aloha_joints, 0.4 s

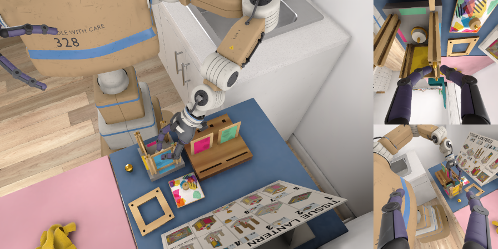R joints 99 47 -42 133 -65 28 -134, 273 -68 429, 8 82 -56, 94 -25 -23, 126, tips 0 -74 146, 0 74 147. L joints 99 46 -109 103 -38 15 -15, 438 148 145, 14 -62 -77, 98 22 0, 16, tips 0 17 146, 0 -16 146. Torso joints 519. Base. Camera 800 174 872, -51 8 -85, 22 98 -4
[1.720, 0.806, -1.905, 1.796, -0.655, 0.260, -0.265, 0.13, 0.000, 0.017, 0.146, 0.000, -0.016, 0.146, 1.735, 0.813, -0.740, 2.322, -1.127, 0.487, -2.346, 1.00, 0.000, -0.074, 0.146, 0.000, 0.074, 0.147, 0.519, 0.000, 0.000, 0.000]

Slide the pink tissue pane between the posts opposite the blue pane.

[1.752, 0.814, -1.890, 1.811, -0.682, 0.277, -0.243, 0.13, 0.000, 0.017, 0.146, 0.000, -0.016, 0.146, 1.735, 0.813, -0.740, 2.322, -1.127, 0.487, -2.346, 1.00, 0.000, -0.074, 0.146, 0.000, 0.074, 0.147, 0.519, 0.000, 0.000, 0.000]
